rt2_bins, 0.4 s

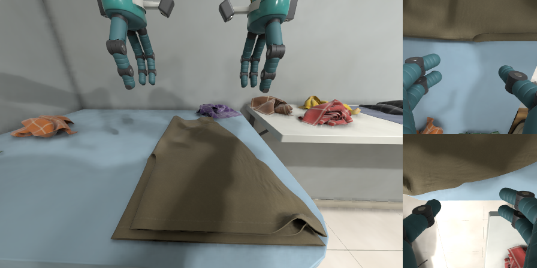R 495 -115 149, 0 -1 -100, 100 0 0, 70, tips 0 -44 146, 12 43 147, -12 43 146. L 495 129 154, 0 -1 -100, -100 -1 0, 70, tips 0 44 146, 12 -43 147, -12 -43 147. Base. Head 0 25. Camera 193 0 168, 91 0 -42, 0 -100 0

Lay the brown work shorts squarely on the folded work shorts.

0 128 128 128 128 128 128 113 128 128 128 128 128 128 128 128 128 128 128 128 128 128 128 114 128 128 128 128 128 128 128 128 128 130 135 123 128 128
